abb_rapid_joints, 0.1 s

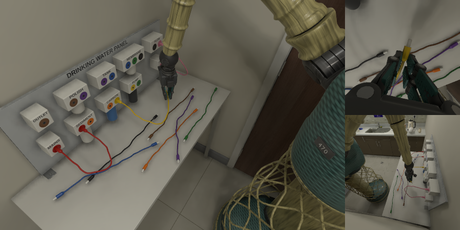R joints 135 28 -28 116 -4 -10 52, 511 -598 135, 0 -7 -100, -100 -5 1, 13. Torso joints 782. Base. Camera 683 231 867, -17 -67 -72, -98 20 4
MoveAbsJ [134.9,27.6,-28.1,116.1,-3.6,-10.4,52.1], vmax, fine, tool0;
g_MoveTo 13.3;
Set_torso [781.5];
Set_base [0.0,0.0,0.0];

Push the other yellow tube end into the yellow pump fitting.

MoveAbsJ [136.8,26.8,-25.1,115.1,-11.8,-13.0,44.4], vmax, fine, tool0;
g_MoveTo 0.2;
